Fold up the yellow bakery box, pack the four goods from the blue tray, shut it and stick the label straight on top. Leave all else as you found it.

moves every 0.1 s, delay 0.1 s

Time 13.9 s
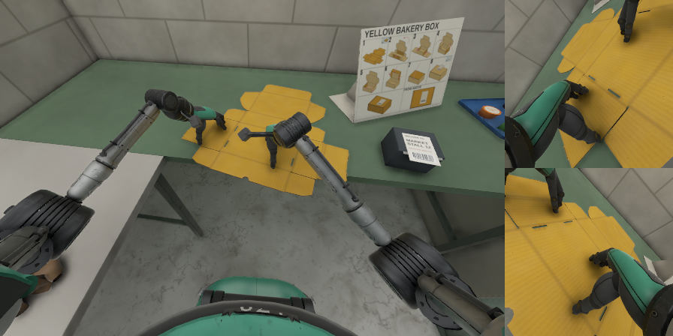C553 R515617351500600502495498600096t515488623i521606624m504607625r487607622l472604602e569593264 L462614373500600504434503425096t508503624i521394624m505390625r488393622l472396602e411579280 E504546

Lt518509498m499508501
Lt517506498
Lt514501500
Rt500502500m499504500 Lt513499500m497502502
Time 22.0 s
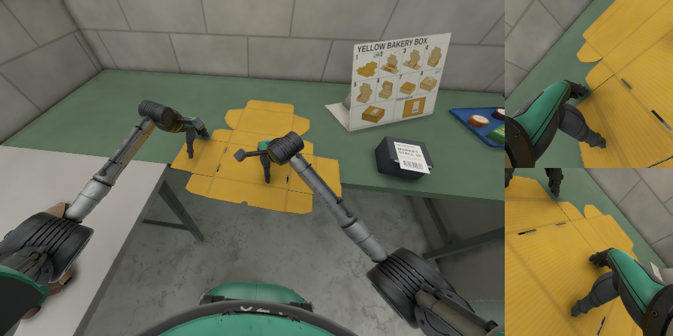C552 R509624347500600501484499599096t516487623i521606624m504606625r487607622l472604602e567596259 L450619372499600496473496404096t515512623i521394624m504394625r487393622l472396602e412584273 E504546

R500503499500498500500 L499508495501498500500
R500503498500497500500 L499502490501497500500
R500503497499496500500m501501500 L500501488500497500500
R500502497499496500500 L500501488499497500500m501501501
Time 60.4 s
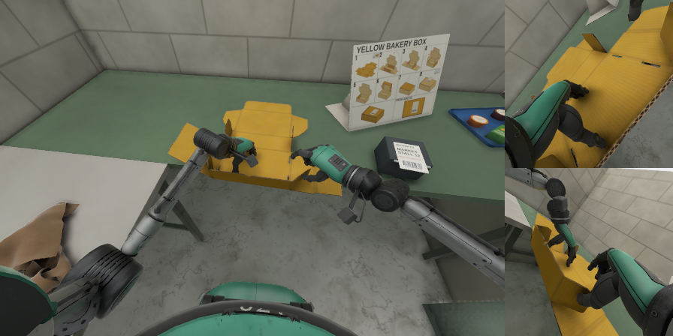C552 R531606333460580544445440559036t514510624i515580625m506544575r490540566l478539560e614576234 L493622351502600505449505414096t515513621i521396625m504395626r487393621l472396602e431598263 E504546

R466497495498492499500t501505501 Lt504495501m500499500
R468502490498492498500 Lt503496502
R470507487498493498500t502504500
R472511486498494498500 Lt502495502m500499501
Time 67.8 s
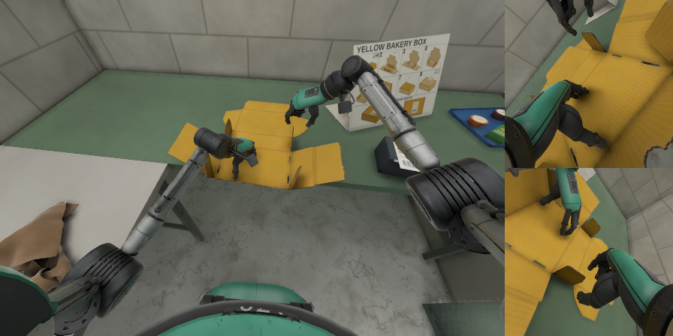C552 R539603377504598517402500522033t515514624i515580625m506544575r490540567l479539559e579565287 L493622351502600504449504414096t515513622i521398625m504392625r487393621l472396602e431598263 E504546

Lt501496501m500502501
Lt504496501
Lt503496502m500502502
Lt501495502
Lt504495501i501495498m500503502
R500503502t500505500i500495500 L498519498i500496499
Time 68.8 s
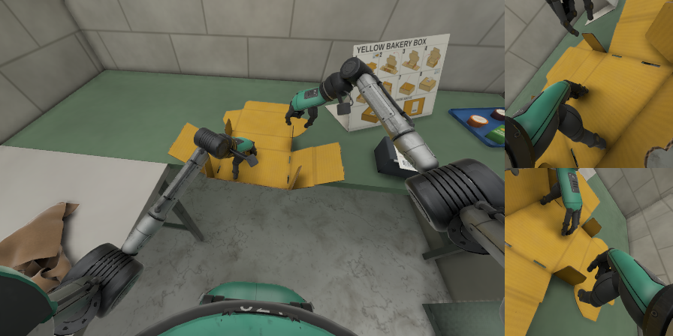C551 R539605377504598517402500522025t515519624i515575625m506544575r490540567l479539559e578565287 L493622351502600505449505414096t515513621i521394624m504392625r487393621l472396602e431598263 E504546

R499507503t500503500i500495500
R499507502t500503500i500495500 Lt501495502m501504502
R498506502t500503500i500495500 Lt504495502
R498506502t500503500i500495500 Lt503495502m500505502
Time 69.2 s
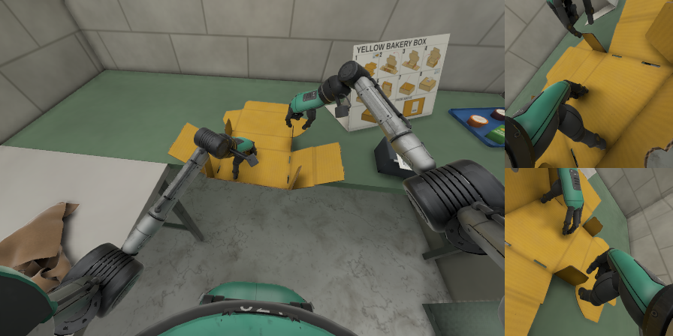C552 R538607377504598517402500522018t516522624i515569626m506544575r490540567l479539559e578566287 L493622351502600504449505414096t516514621i521394624m504392625r487393621l472396602e431598263 E504546

R498506503t500504500i500495500
R498507503t499504500i500495500 Lt504495501
R498506503t499504500i500494500
R499506502t499504500i500494500
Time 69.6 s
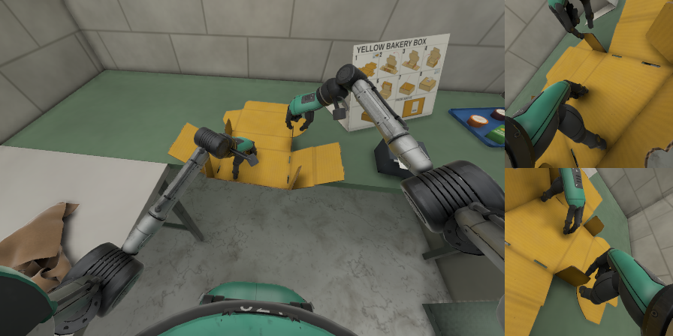C552 R538609377504598517402500522011t515527624i516563626m506544575r490540567l479539559e577566287 L493622351502600504449505414096t516514621i521394624m504392625r487393621l472396602e431598263 E504546

R499506502t500504500i500494500 Lm500506501
R499507502t500504500i501494500
R498507503t500504500i501494500
R498506503t500504500i501494499 Lt502494502m500507502
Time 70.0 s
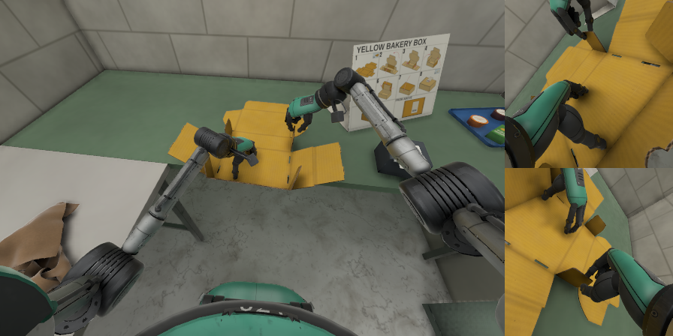C552 R537611377504598517402500522003t515531624i516555626m506544575r490540567l479539559e577567287 L493622351502600504448504414096t516514621i521394624m504393624r487393621l472396602e431598263 E504546

R498505502t500504500 Lt503494502
R499505502t500504500 Lm500507503
Rt500504500i500499500 Lt502494502
R500502502t500501500 Lt504494502
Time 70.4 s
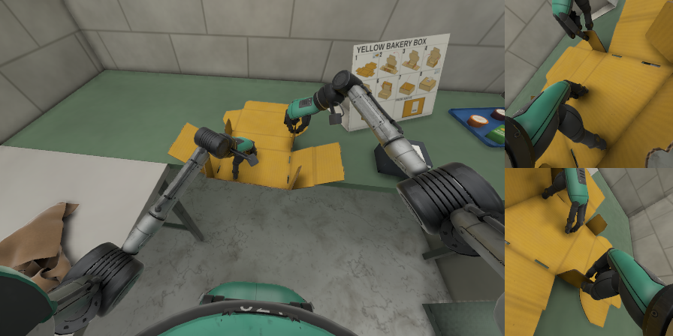C552 R537612377504598517402500522000t515536624i517552625m506544575r490540567l479539559e576567287 L493622351502600504448505414096t515514621i521394624m504393625r487393621l472396602e431598263 E504546

Rt502515494i503485493m500500498r500501498l500500499 L497521497t503494502
Rt504530485i506470482m500500497r500500497l500500497 Lt502494502
Rt506540476i508461471m500500497r500500497 Lt504494502
Rm500500497r500500497l501500497 Lm500508503
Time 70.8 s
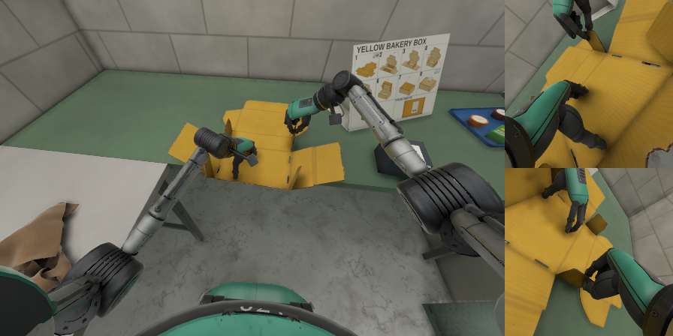C552 R537612377504598517402500522000t515538623i518549624m506544572r490540564l479539557e576568287 L493622351502600504448505414096t516514621i521394624m504393625r487393621l472396602e431598263 E504546

R500499499501502500500i508462472m500500497r500500497
R499495492502505500500m500500497r500500497l501501498 Lt502494502
R497492485503508500500m500500497r500500497l500500498 Lt503494502
R496492480504510500500 Lt502494502
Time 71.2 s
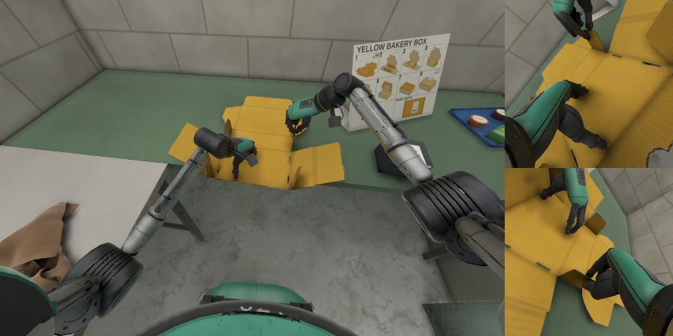C552 R536610373505598520404499528000t513539623i517550625m506544568r490540560l479540554e581572282 L493622351502600505448505414096t516515621i521394624m504393625r487393621l472396602e431598263 E504546

R495493478505510501500m500500497r500501497l500500498 Lt503494502
R493495478505509501500 Lt503493502
R492498478505509501500t509537478m500500497l500501498 Lt504493502
R491501477505509500500 Lt504492502
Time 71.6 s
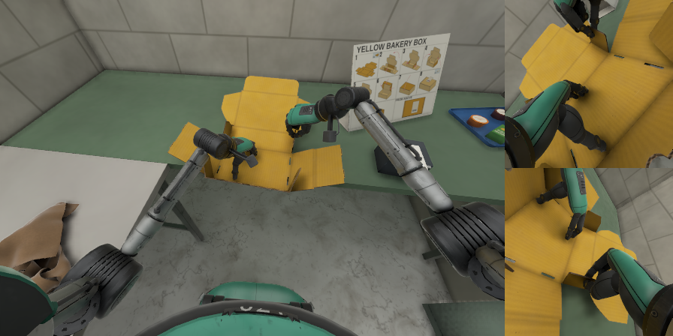C552 R534608365508596528409496542000t512540622i517550625m506544565r490541558l479540552e589579271 L493622351502600505448506415096t515516621i521394624m506395625r487393621l472396602e431598262 E504546

R492504477505508499500m500501498r499501499l500501499 Lm497506502
R492507478505507499500 Lt503492502
R493510480504506499500 L497521498
R494511483502506499500t512536479i510461471r500501499l500501499 Lt505492503m497506503
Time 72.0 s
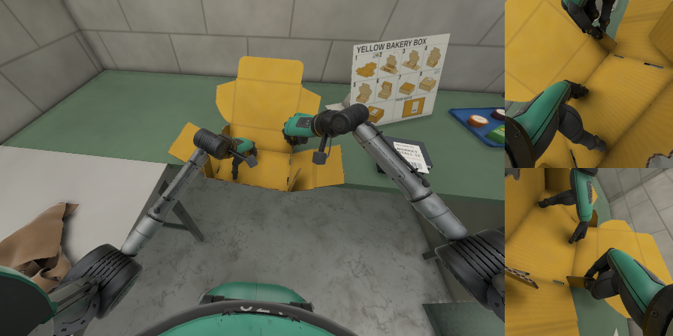C552 R532610356513593536414492551000t511541622i517550625m506545563r490541557l478541551e593584262 L493622351503600505448506415096t514516620i521394624m505395625r487393621l472396602e431598262 E504546

R495513485501505499500 Lt504492503m497505503
R495514487501504499500 Lt503492503m496505503
R496513489501504499500 Lt502492503
Lt505493503m496505502
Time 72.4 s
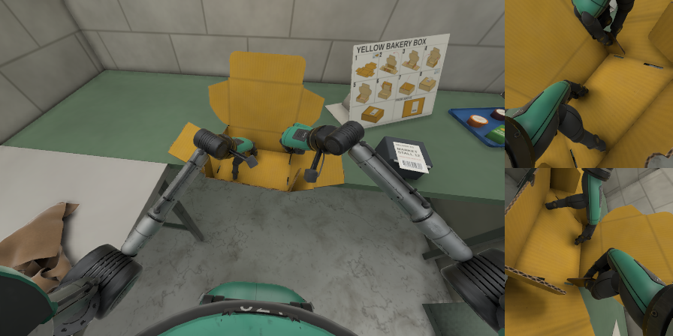C551 R531613351516591539418491556000t511541622i517550625m506545563r490542556l478542551e594587256 L493622351503600506448506415096t514516620i521394624m505394626r487393621l472396602e431598263 E504546

Lt504493503
hold
R499504500 Lt505492502m497504502
hold
Rt514535479m500500499r500501500 Lt505492502m496504502
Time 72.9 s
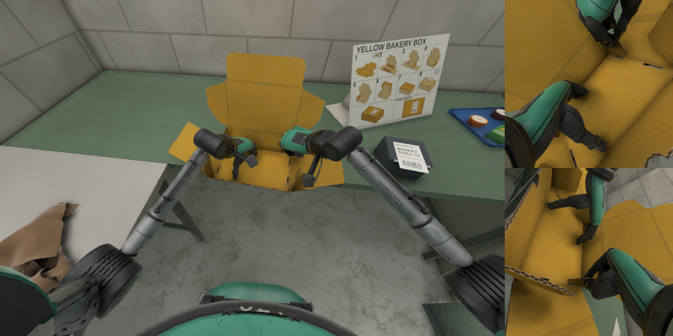C551 R531614351517591539418490557000t511541622i517550625m506545563r490542556l478542551e594587256 L493622351502600505448506415096t514516621i521394624m504394626r487393621l472396602e431598263 E504546

R498504501
Lm496505501
Lt508494501
Lt505493501
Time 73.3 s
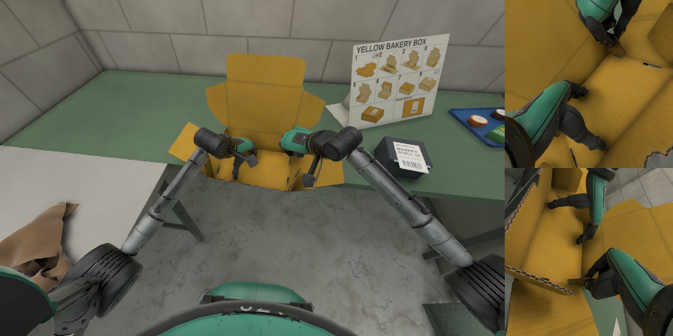C551 R531614351517591539418490557000t511541622i517550625m506545562r490543556l478542551e594587256 L493622351502600504447505415096t515515621i521394624m504393625r487393621l472396602e431598263 E504546

Lt504493501
Lt504492502
hold
Rt515536479
Lt504491503
Lm496505503
hold
Lt504491502m496505503
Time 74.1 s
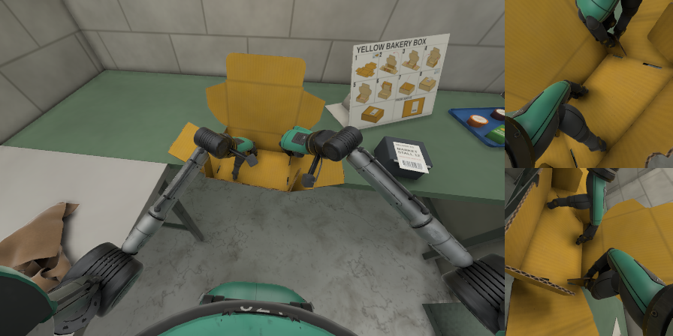C552 R531614351517591539418490557000t512541622i517550625m506545562r490543556l478542551e594587256 L493622351502600504447505415096t515516621i521394624m504394625r487393621l472396602e431598263 E504546

hold
hold
Rt516536478 Lt504492502
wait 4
Lt504493502
Lm496505501
hold
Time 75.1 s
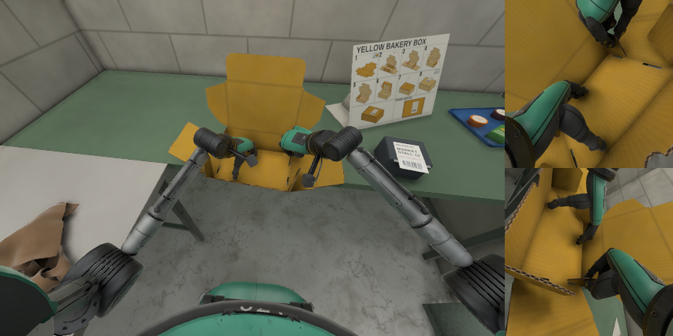C551 R531614351517591539418490557000t512540622i517550625m506545562r490543556l478542551e594587256 L493622351502600504447505415096t515516621i521394624m504394626r487393621l472396602e431598263 E504546

Rt517536478
Lm496505502e507505491
Lt504493501e517509486
Le524510482
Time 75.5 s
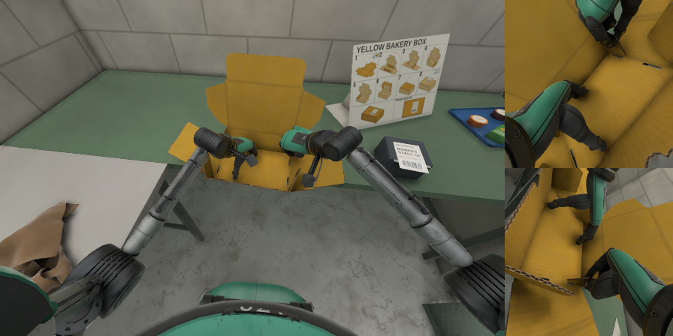C552 R531614351517591539418490557000t513540622i517550625m506545562r490543556l478542551e594587256 L493622351502600504447504415096t515516621i521394624m504394625r487393621l472396602e434599262 E504546

Le524509483
Lt504493502
hold
Lt504492502
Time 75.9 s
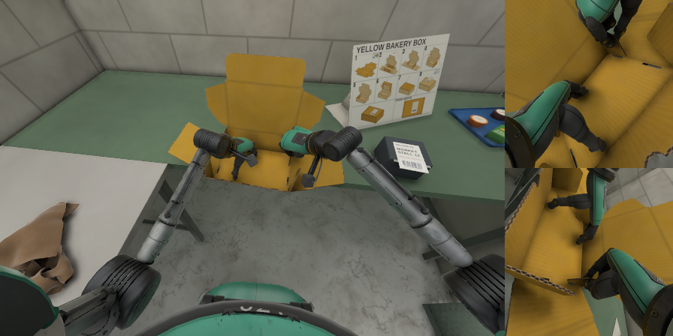C551 R531614351517591539418491557000t513540622i517550625m506545562r490543556l478542551e594587256 L493622351502600504447504415096t515516621i521394624m504393625r487393621l472396602e440601259 E504546

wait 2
L496511500t504488503i500503501m496509502r500503500l500502501e495500499
L495499500t504489503i500502500r500502500l500501501e487497505
L493484500500499499500i500501501e477494509
L491468499503500497500t501497501m499507502e476493508
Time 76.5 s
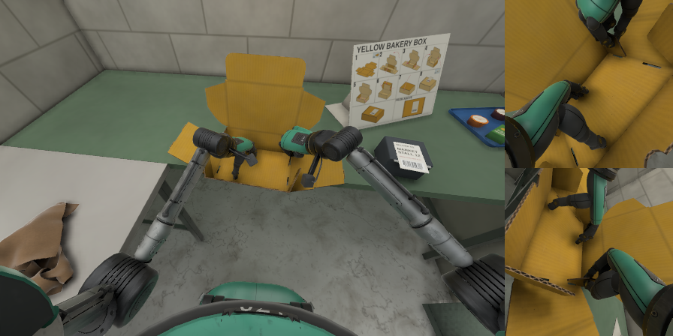C552 R531613350516591539418490557000t513540622i517550625m506545562r490543556l478542551e594587255 L492621350501600502448503415094t518507623i521397625m501399626r487395621l472397603e435600260 E504546

L488455498507502495500t498503500m501498499
L485450498509503494500t497505500m502495499
L476453497509501495500m502495498
L467460497509499497500m502497499
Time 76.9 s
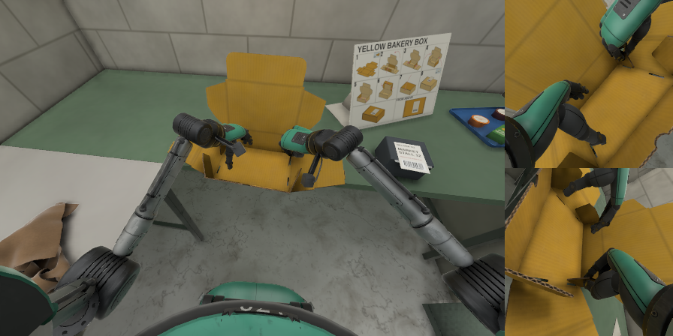C552 R531613350516591539418491557000t513540622i517550625m506545562r490543556l478542551e594587255 L487602349509599513446516418096t516509624i521396624m502398626r487395621l472397603e427598261 E504546

L457473497508495498500
L451484496507492500500m501499500
L447490496507490501500
L447492497507490501500
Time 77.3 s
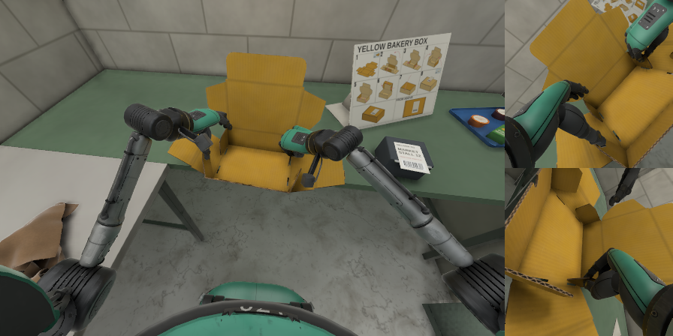C552 R531613350516591539418491557000t513540622i517550625m506545562r490543556l478542551e594587255 L469591348509596525453527416096t516510624i521396625m504396625r487395621l472397603e417597252 E504546

L446495496507489502500e484500470
L447499495506489503500e488500469
L448507493505488504500
L450515492504487505500
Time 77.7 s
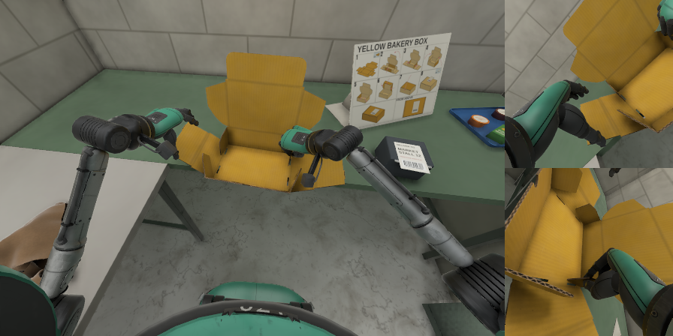C552 R531613350516591539418491557000t513540622i517550625m506545562r490543556l478542551e594587255 L446590346502593536466534413096t516510624i521396625m504396625r487395621l472397603e411597239 E504546

L451521491503487505500
L455524490503488505500
L468532490502491504500
L482539490
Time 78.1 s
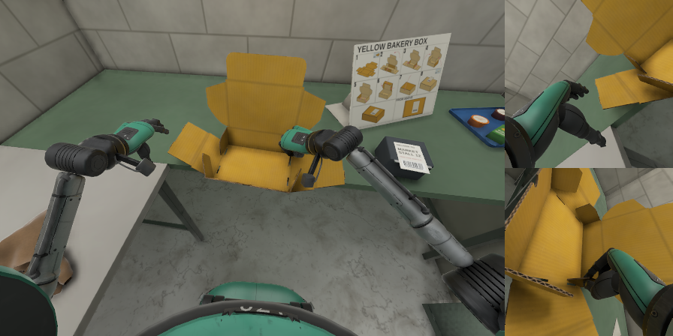C552 R531613350516591539418491557000t513540622i517550625m506545562r490543556l478542551e594587255 L426598343489591540479537409096t516510624i521396625m504396625r487395621l472397603e411597224 E504546

L492542491500498501500
L497538492
L499524494
L500509498
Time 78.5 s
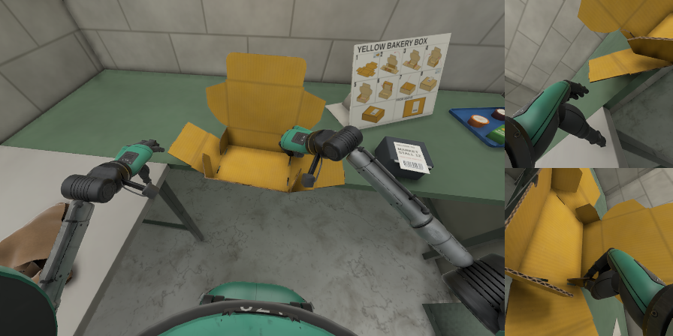C552 R531613350516591539418491557000t513540622i517550625m506545562r490543556l478542551e594587255 L423614339487591540482537409096t516510624i521396625m504396625r487395621l472397603e415597216 E504546

hold
hold
hold
hold
hold
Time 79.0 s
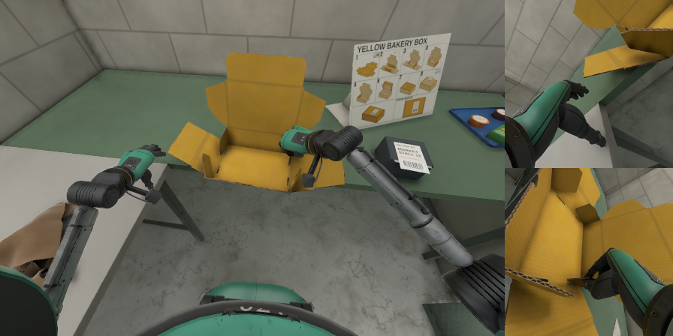C552 R531613350516591539418491557000t513540622i517550625m506545562r490543556l478542551e594587255 L423615339487591540482537409096t516510624i521396625m504396625r487395621l472397603e415597216 E504546

hold
L501500501
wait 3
L511498497502500500500
L521495495504500499500
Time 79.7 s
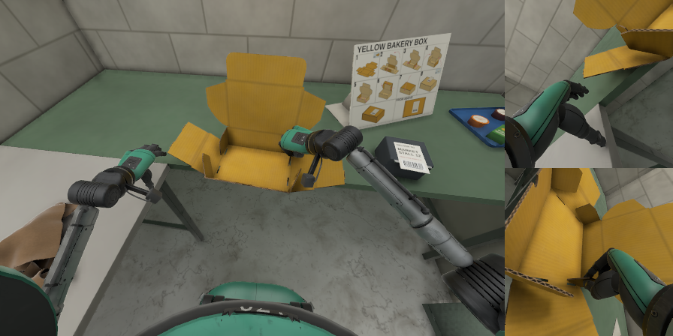C552 R531613350516591539418491557000t513540622i517550625m506545562r490543556l478542551e594587255 L423615339487591540482537409096t515510624i521396625m504396625r487395621l472397603e416597215 E504546

L526490494507502498500
L525486495508505497500
L524485495508507495500
L522485497508509493500
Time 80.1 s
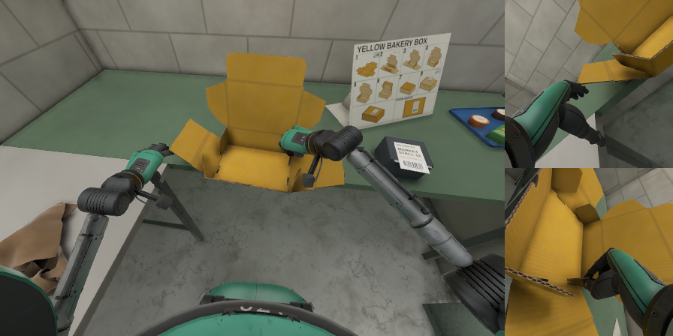C552 R531613350516591539418491557000t513540622i517550625m506545562r490543556l478542551e594587255 L434610337492587549479547414096t516510624i521396625m504396625r487395621l472397603e419597211 E504546

L521487497508512492500
L520489498507514492500
L521491498505515492500
L522493499503515492500e463480510
